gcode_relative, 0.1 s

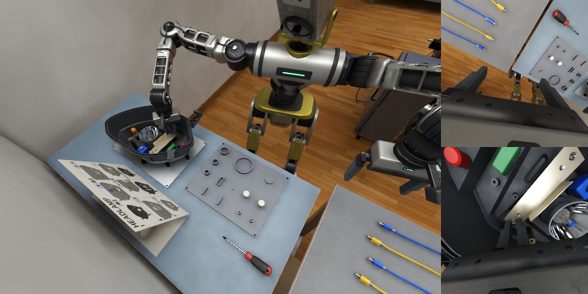R 270 -477 94, -1 0 -100, 55 -84 0, 11. L 459 240 366, 0 0 -100, 0 -100 0, 110. Base. Camera 763 -15 836, -52 -23 -82, -32 94 -7

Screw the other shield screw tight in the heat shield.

T1 G91 G1 X-0.6 Y0.5 Z-0.4 A-0.1 B0.0 C-10.0 S0.0
